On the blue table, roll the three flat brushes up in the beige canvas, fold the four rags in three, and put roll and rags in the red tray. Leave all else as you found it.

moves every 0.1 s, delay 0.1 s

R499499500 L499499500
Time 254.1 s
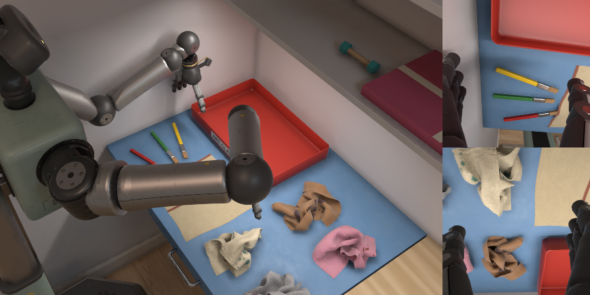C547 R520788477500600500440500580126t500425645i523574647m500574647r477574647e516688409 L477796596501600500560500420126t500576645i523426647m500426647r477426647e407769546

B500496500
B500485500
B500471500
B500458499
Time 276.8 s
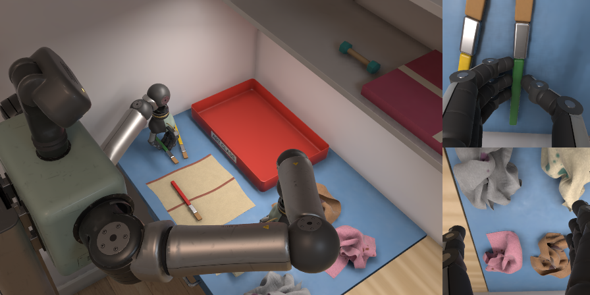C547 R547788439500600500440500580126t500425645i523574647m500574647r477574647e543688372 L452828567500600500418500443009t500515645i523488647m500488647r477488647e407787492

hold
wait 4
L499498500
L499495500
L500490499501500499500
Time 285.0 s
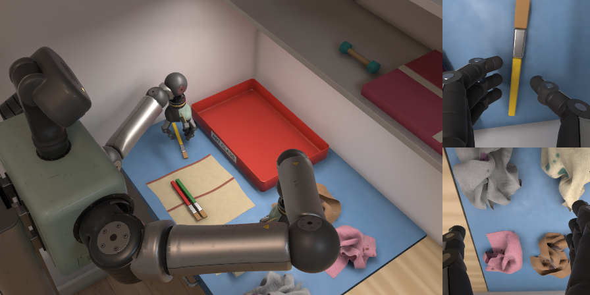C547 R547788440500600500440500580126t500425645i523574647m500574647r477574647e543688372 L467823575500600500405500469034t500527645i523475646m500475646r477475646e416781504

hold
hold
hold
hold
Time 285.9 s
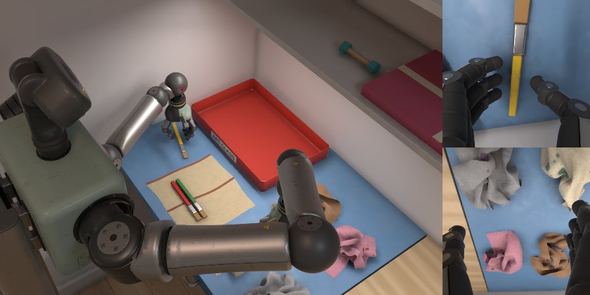C547 R547788440500600500440500580126t500425645i523574647m500574647r477574647e543688372 L467823575500600500405500469034t500527645i523475646m500475646r477475646e416781504

hold
L499500500
L499503500
L499505500
L499505499
L499505499
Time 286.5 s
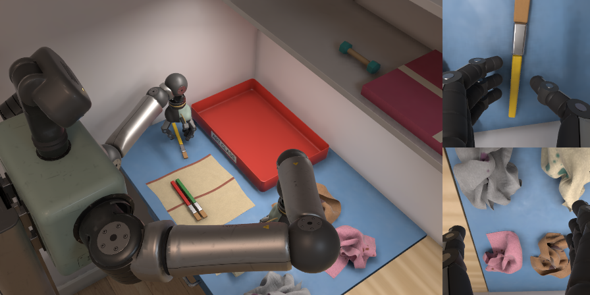C547 R547788440500600500440500580126t500425645i523574647m500574647r477574647e543688372 L466825576500600500405500469034t500527645i523475646m500475646r477475646e415781504

L499505500
L499504500
L499504500
L499505499
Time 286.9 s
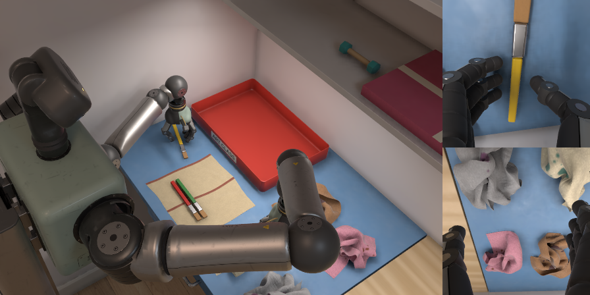C547 R547788440500600500440500580126t500425645i523574647m500574647r477574647e543688372 L466827576500600500405500469034t500527645i523475646m500475646r477475646e415781504

L499503499
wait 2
Lt500498500i500502500m500502500r500502500
Lt500496500i500504500m500504500r500504500
Li500504500m500504500
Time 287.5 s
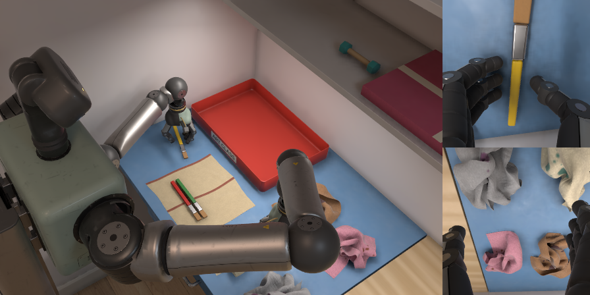C547 R547788440500600500440500580126t500425645i523574647m500574647r477574647e543688372 L466828576500600500405500469032t500526645i523476646m500476646r477475646e414782504

Lt500496500i500504500m500504500r500504500
Lt500496500i500504500m500504500r500504500
Lt500496500i500504500m500504500r500504500
Lt500496500i500504500m500504500r500504500
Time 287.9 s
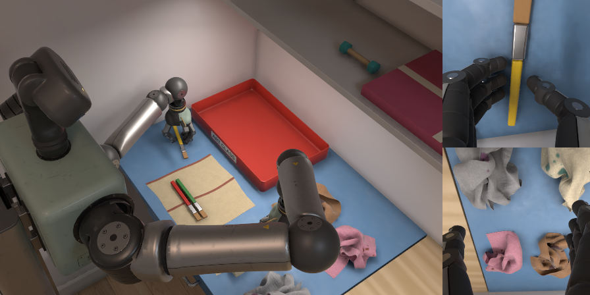C547 R547788440500600500440500580126t500425645i523574647m500574647r477574647e543688372 L466828576500600500405500469023t500521644i523481646m500481646r477480646e414782504

Lt500496500i500504500m500504500r500504500
Lt500496500i500504500m500504500r500504500
Lt500496500i500504500m500504500r500504500
Lt500496500i500504500m500504500r500504500
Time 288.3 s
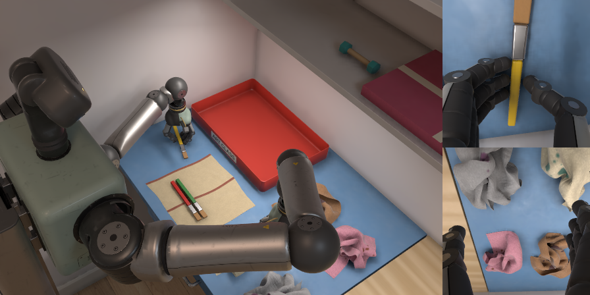C547 R547788440500600500440500580126t500425645i523574647m500574647r477574647e543688372 L466828576500600500405500469014t500517644i523485646m500486646r477485646e414782504

Lt500496500i500504500m500504500r500504500
Lt500501500i500504500m500502500r500504500
L499500500t500498499i500500499m500501499r500500499
Lt500494498i500501499m500502499r500501499
Lt500490497i500502499m500503499r500502499
Lt500491497i500503499r500503499
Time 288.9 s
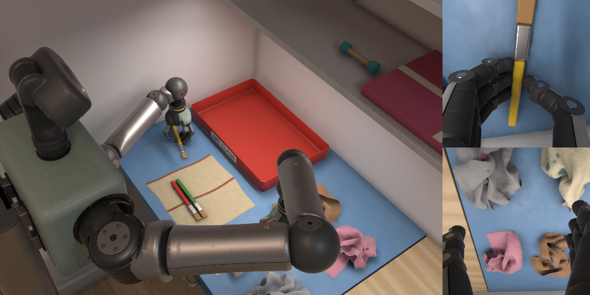C547 R547788440500600500440500580126t500425645i523574647m500574647r477574647e543688372 L466828576500600500405500469009t500514645i523488646m500488646r477487646e414782504

Li500504499m500504499r500504499
hold
Lm500505498
hold
hold
L499500499
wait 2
L499498500
L499496500
L500491499500499499500
L500486496501499498500
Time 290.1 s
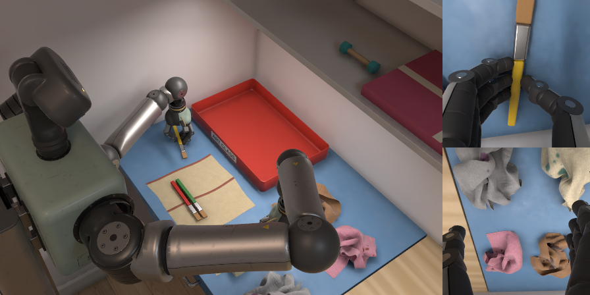C547 R547788440500600500440500580126t500425645i523574647m500574647r477574647e543688372 L466827576500600500405500469009t500514645i523488646m500488646r477487646e415782504

L500482491502499497500
L500482486502498497500
L501488482501497498500
L501495479501496499500
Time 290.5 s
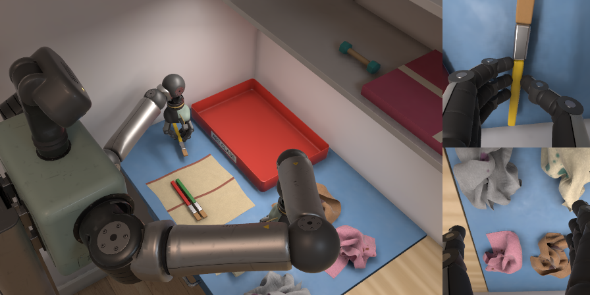C547 R547788440500600500440500580126t500425645i523574647m500574647r477574647e543688372 L467820571504600503406505466009t500514645i523488646m500488646r477487646e415784498

L502499474500495499500
L502499469500496500500
L501499464500496500500
L501499460500495500500
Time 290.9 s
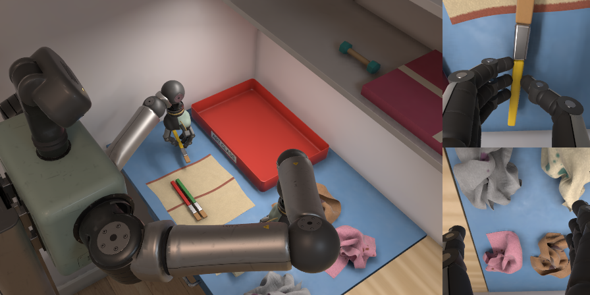C547 R547788440500600500440500580126t500425645i523574647m500574647r477574647e543688372 L468820559504600503408505460009t500514645i523488646m500488646r477487646e412787488

L502499457499495500500
L502500456499496500500
L503500457499496500500
L504500457500496500500
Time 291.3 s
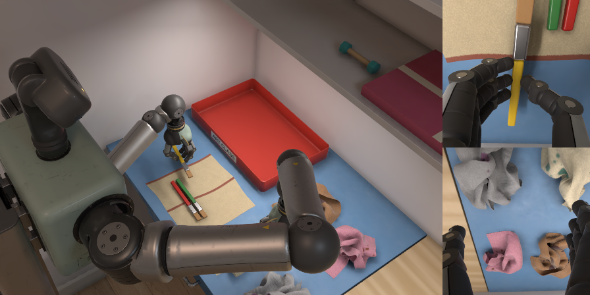C547 R547788439500600500440500580126t500425645i523574647m500574647r477574647e543688372 L470820541504600503411505454009t500514645i523488646m500488646r477487646e406789477

L505499459500496500500
L505500462499496500500
L506501465499496500500
L508502468499497501500
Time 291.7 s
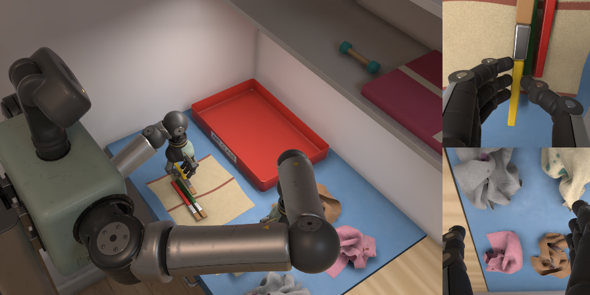C547 R547788439500600500440500580126t500425645i523574647m500574647r477574647e543688372 L473820523504600503414505448009t500514645i523488646m500488646r477487646e401791471

L509505471498498502500
L509508473497498502500
L507508478498499502500
L505506484
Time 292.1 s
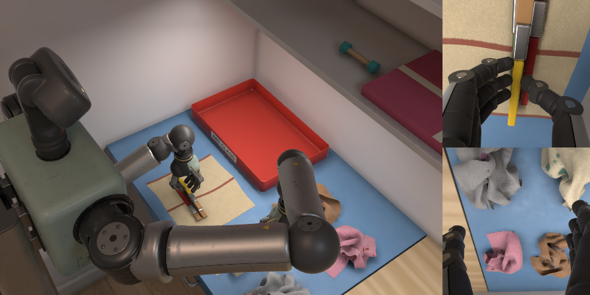C547 R547789439500600500440500580126t500425645i523574647m500574647r477574647e543688372 L477822511501600501416501445009t500514645i523488646m500488646r477487646e400791470

L502503493499500500500
hold
L499499500
hold
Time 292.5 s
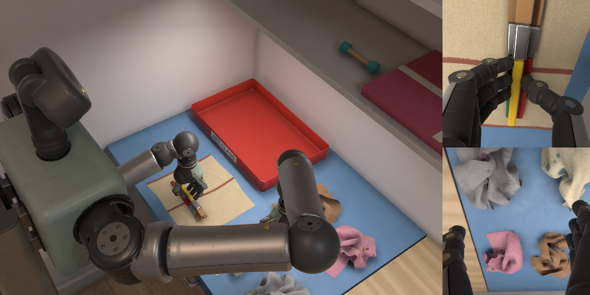C547 R547789439500600500440500580126t500425645i523574647m500574647r477574647e543688372 L479824508500600500416500445009t500514645i523488646m500488646r477487646e401791470

hold
hold
hold
L498499501
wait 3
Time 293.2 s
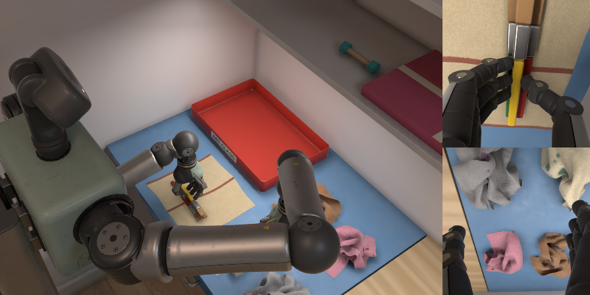C547 R547788439500600500440500580126t500425645i523574647m500574647r477574647e543688372 L478824508500600500416500445009t500514645i523488646m500488646r477487646e400791470

L499501500
L499503500
L499505500501499501500
hold
L498500501500500500500
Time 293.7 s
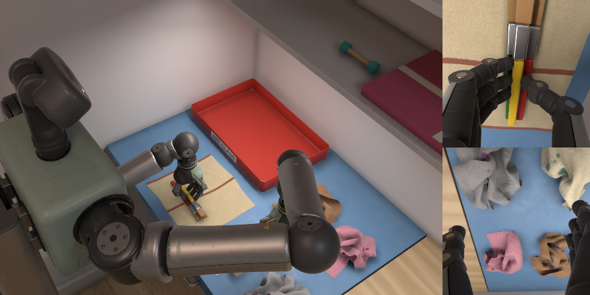C547 R547788439500600500440500580126t500425645i523574647m500574647r477574647e543688372 L479825508499600501417500445009t500514645i523488646m500488646r477487646e400791471

L499500500
hold
L499499500
hold
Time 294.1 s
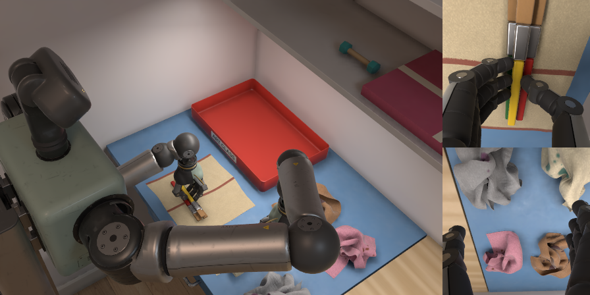C547 R547788439500600500440500580126t500425645i523574647m500574647r477574647e543688372 L479825508500600500416500445009t500514645i523488646m500488646r477487646e400791470

hold
hold
Lt500495498i500503499m500503499r500503499
Lt500499500i500501500m500501500r500501500
Lt500501500i500499500m500499500r500499500
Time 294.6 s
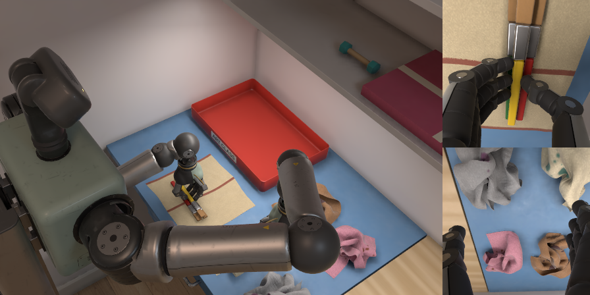C547 R547789439500600500440500580126t500425645i523574647m500574647r477574647e543688372 L479825508500600500416500445009t500515645i523488646m500488646r477487646e400791470

hold
Lt500501500i500499500m500499500r500499500
Li500498500m500499500r500499500
Lt500503500i500496500m500497500r500496500
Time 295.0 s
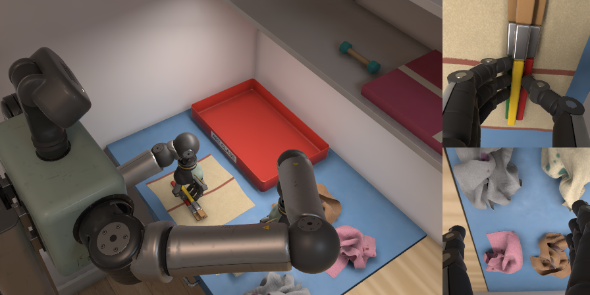C547 R547789439500600500440500580126t500425645i523574647m500574647r477574647e543688372 L479825508500600500416500445012t500516645i523487647m500486647r477486647e400791470

Lt500507500i500492500m500493500r500493500
Lt500508500i500492500m500492500r500492500
hold
hold
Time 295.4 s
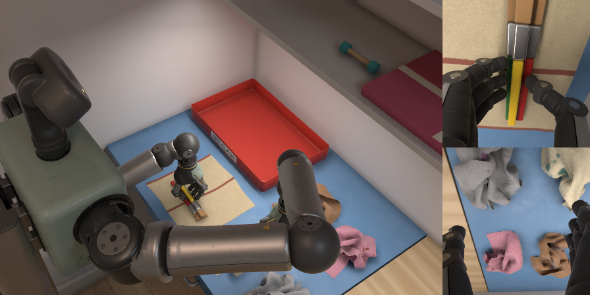C547 R547789439500600500440500580126t500425645i523574647m500574647r477574647e543688372 L479825508500600500416500445025t500522645i523479647m500480647r477479647e400791470

Lm500498500
hold
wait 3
R495501503500502500500t500502500i500498500m500498500r500498500 L498496500500500499500
R490503506500504500500t500505500i500495500m500495500r500495500 L498491500501501498500
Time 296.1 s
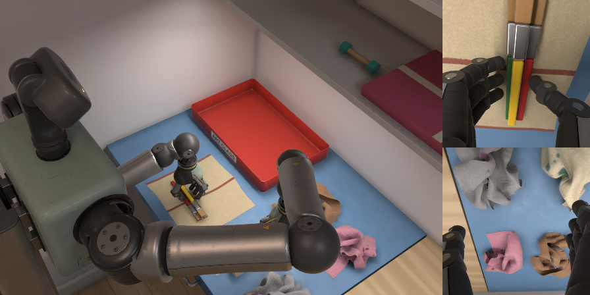C547 R547789440500600500440500580126t500425645i523574647m500574647r477574647e543688372 L478825508500600500416500445030t500525645i523477647m500477647r477477647e400791470

R484506509500507500500t500508500i500492500m500492500r500492500 L497487501502501497500
R480508512500509500500t500510500i500490500m500490500r500490500 L495485503502502496500
R476509514500509500500t500510500i500490500m500490500r500490500 L494488504502504497500
R474508515500509500500t500508499i500490499m500490499r500490499 L493493504502506498500
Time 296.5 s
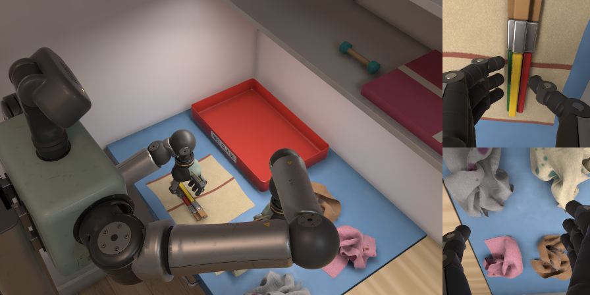C547 R540792444500600500449500586111t500434646i523563647m500563647r477563647e544691378 L477820509505600503415505447030t500525645i523477647m500477647r477477647e398791469

R470509517500510500500t500506499i500490499m500490499r500490499 L490496506502508498500
R467509519500511500500t500506500i500489500m500489500r500489500e500506527 L487498507502510499500
R465510519500511500500t500507500i500489500m500489500r500489500 L485498509502511500500
R463510519500510500500t500508500i500489500m500489500r500489500 L482498510501511500500
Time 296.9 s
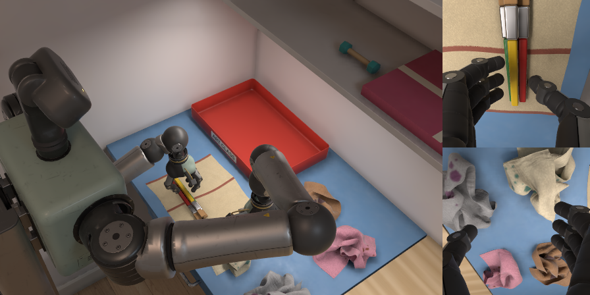C547 R528796451500600500464500593090t500442645i523550647m500550647r477550647e544694389 L473818511507600506409508459030t500525645i523477647m500477647r477477647e395791467

R462511520500510500500t500509500i500489500m500489500r500489500 L481499511501511499500
R462511521500510500500t500509500i500489500m500489500r500489500 L481499511501511499500
R464511519500510500500t500510499i500488500m500488500r500488500 L481499511502510500500
R465512518501511500500t500510500i500488500m500488500r500488500e491511533 L481499511502510500500
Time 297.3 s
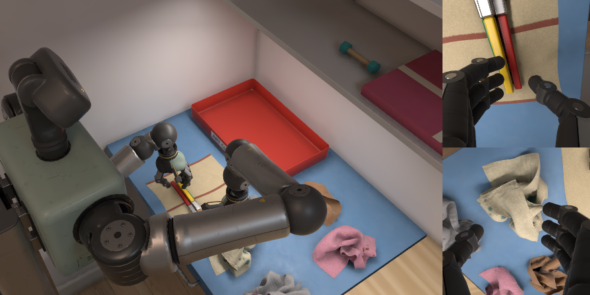C547 R511801460500600499478501598068t500451645i523537647m500537647r477537647e542700403 L465818516509599506404510475030t500525645i523477647m500477647r477477647e392791462

R467513517501511500500t500510500i500488500m500488500r500488500 L482499510501511500500
R469513515500510500500t500510500i500495500m500495500r500495500 L484499508501511500500e497500494
R471514513500510501500t500511500i500495500m500495500r500495500 L485501506501511501500e493503499
R474515512500510500500t500512500 L485501506501511501500e495501499
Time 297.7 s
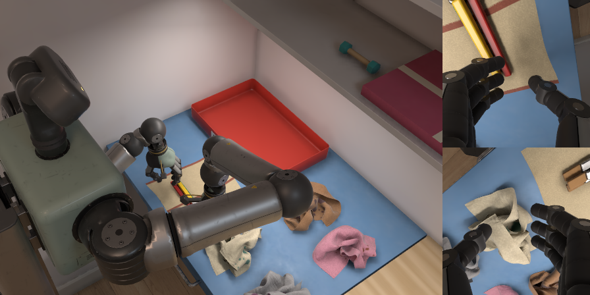C547 R497808467500600499494501600045t500462645i523525647m500525647r477525647e537706416 L458818520510599507401510491030t500525645i523477647m500477647r477477647e390790459

R476516512500510500500i500499500m500499500r500499500 L486502505500511502500e498500497
R475517511500509500500t500508498i500495499m500495499r500495499 L486504504500511502500e496500499
R476518510501509500500t500501500i500499500m500499500r500499500 L486505504500511502500e492500501
R478518508501510500500t500503500 L486505504501510502500
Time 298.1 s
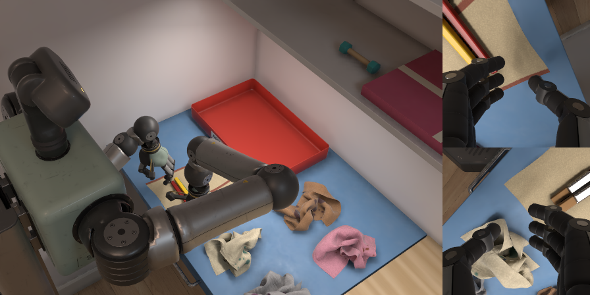C547 R487815472500600499508501600031t500473645i523522646m500522646r477522646e531713426 L452820522508600505401508508030t500525645i523477647m500477647r477477647e388790458

R483515506500508500500t500509498i500497499m500497499r500497499 L489504503501508501500
R489511504500505500500t500519494i500491498m500491498r500491498 L493503501500506501500
R495505502501503500500t500500501i500502500m500502500r500502500 L496502500
Rt500495502 L499500500500501500500
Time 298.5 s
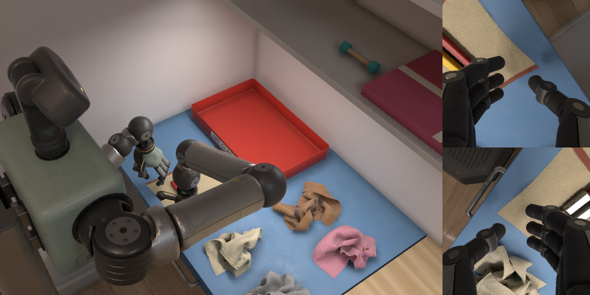C547 R480821475500600500519500598016t500483642i523517645m500517645r477517645e528718429 L448821524507600505402506519030t500525645i523477647m500477647r477477647e387790456

R499499499500500500500 L500499499
hold
hold
hold
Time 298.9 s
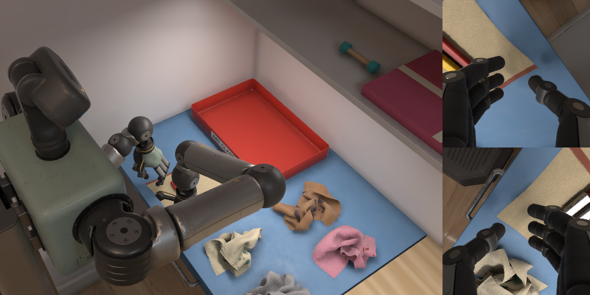C547 R480821475500600500519500598029t500476645i523523646m500523646r477523646e528718429 L448822524507600505402506519030t500525645i523477647m500477647r477477647e387790456

R500499498
L500499498
hold
R499499499
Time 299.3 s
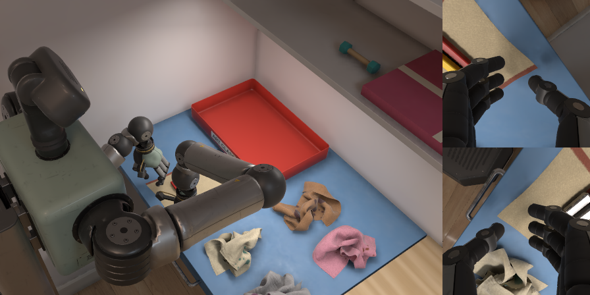C547 R480821474500600500519500598029t500476645i523523646m500523646r477523646e528718429 L448821524507600505402506519030t500525645i523477647m500477647r477477647e387790456

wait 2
R499500499 L499500499
R499502499 L499502499500500501500
R499504499 L499504499499500502500
R499505499 L499505499499500502500
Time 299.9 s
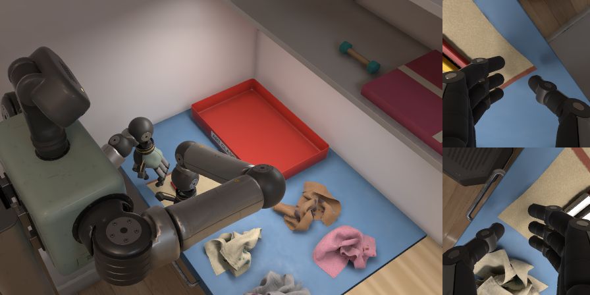C547 R480822474500600500519500598029t500476645i523523646m500523646r477523646e528719429 L447823523506600504402505519030t500525645i523477647m500477647r477477647e387790457

R499505498 L498505499499500502500
R499505498 L498504499499500502500
R499505499 L498504499499500502500
R499505499 L499504499
